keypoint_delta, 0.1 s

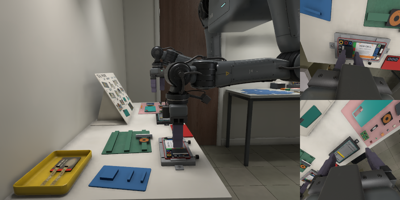R 46 110 1026, 0 100 0, 50 -1 87, 94. L 81 221 517, 0 100 0, 8 0 100, 28. Base. Camera 273, 0 17 99, 100 3 0

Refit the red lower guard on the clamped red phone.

R500500500 L484497521520500536480500462
